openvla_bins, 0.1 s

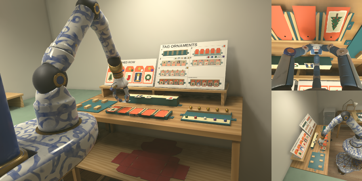R -66 52 1195, 20 88 44, -56 -26 79, 29, tips 0 -24 146, 20 12 146, -18 10 145. Base. Camera 1248, -9 -97 -24

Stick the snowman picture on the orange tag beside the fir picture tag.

126 135 113 125 127 129 48 128 128 128 128 128 128 128 128 128 128 128 128
